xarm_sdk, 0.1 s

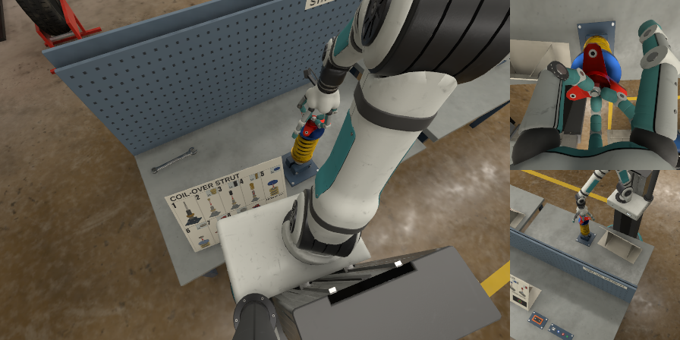R 412 -188 349, 1 3 -100, -75 -67 -2, 16, tips 0 -16 132, 89 -29 145, 11 11 132, -8 14 132, -89 -29 145. Base. Head -19 64. Camera 1 166 983, 42 -14 -90, -32 -95 0
arm.set_servo_cartesian([411.7, -187.5, 348.6, -178.6, 1.0, -48.2])
arm.set_gripper_position(85)
arm.move_thumb(0.0, -16.2, 132.1)
arm.move_index(89.2, -28.8, 145.1)
arm.move_middle(11.3, 11.3, 132.2)
arm.move_ring(-7.6, 13.7, 131.6)
arm.move_little(-89.4, -29.3, 145.1)
base.move(0.0, 0.0, 0.0)
head.move(-18.8, 63.7)

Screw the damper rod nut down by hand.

arm.set_servo_cartesian([411.0, -186.9, 348.6, -178.7, 1.0, -73.7])
arm.set_gripper_position(2)
arm.move_thumb(0.0, -9.4, 127.3)
arm.move_index(88.8, -28.7, 145.2)
arm.move_middle(4.4, 7.3, 127.6)
arm.move_ring(-5.8, 7.7, 127.9)
arm.move_little(-89.6, -29.1, 145.0)
base.move(0.0, -0.1, 0.0)
